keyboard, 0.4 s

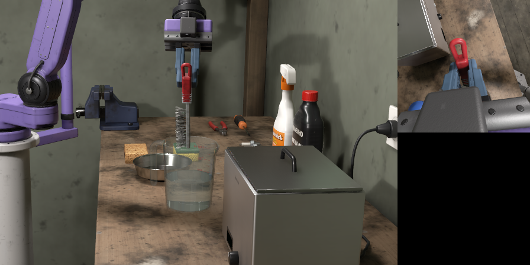R -19 201 1295, -1 84 -55, -100 0 2, 17. Camera 1379, 0 23 97, 100 -2 0

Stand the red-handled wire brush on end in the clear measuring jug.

> d6 f63 w28 k5 x17
